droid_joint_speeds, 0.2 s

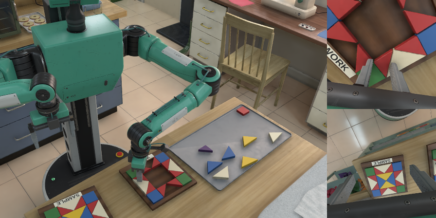R joints 106 56 -86 125 -73 99 -109, 443 -235 1041, 0 0 -100, 0 100 0, 110. L joints 85 23 -99 100 83 -81 -49, 542 36 813, 0 0 -100, 79 -61 -1, 35. Torso joints 564. Base. Camera 1350 -375 1853, -67 41 -62, 50 86 4

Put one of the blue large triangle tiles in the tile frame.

[0.00, 0.00, 0.00, 0.00, 0.00, 0.00, 0.00, 0.00, 0.02, 0.00, 0.01, 0.01, 0.02, -0.02, 0.00, 0.59, 0.000, 0.000, 0.000, 0.00]
